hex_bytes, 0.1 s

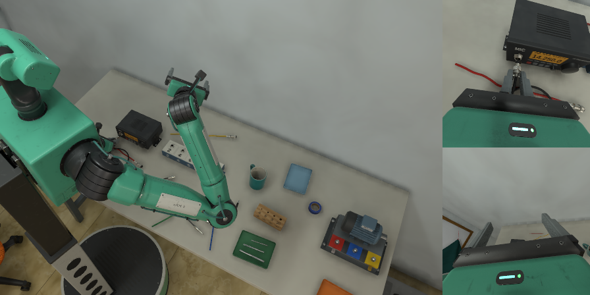R -89 871 918, 1 31 95, 93 34 -12, 110. L -511 1538 1160, 35 67 66, 89 -1 -46, 16. Base. Camera 2388, 2 81 59, 100 -2 0

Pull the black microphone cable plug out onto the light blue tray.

7FF8007F98008008000007F68067F7800800800FFF800800800
